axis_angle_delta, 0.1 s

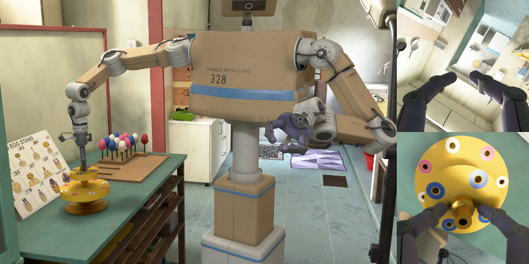R 249 -611 183, -2 -1 -100, -63 -78 2, 40, tips 0 -29 146, 0 28 146. L 517 327 467, 99 4 -14, -10 85 -52, 16, tips 0 16 146, 0 -16 147. Base. Camera 1327 635 691, -82 -52 -23, -54 84 -1

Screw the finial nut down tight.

right position: -0.1 0.0 0.0; rotation: -0.72 -0.68 0.13 0.3; gripper: 4.0; thumb: 0.0 0.0 0.0; index: 0.0 0.1 0.0
left position: 0.0 0.0 0.0; thumb: 0.0 0.0 0.0; index: 0.0 0.0 0.0
base: 0.0 0.0 0.0
